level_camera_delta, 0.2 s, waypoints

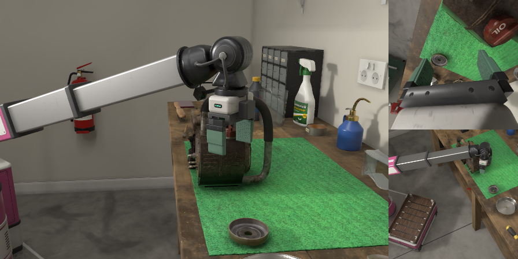R 79 232 713, 2 100 -2, 63 0 77, 94. Camera 387, 0 28 96, 100 0 0

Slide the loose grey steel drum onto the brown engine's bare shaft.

R495523462493496490500
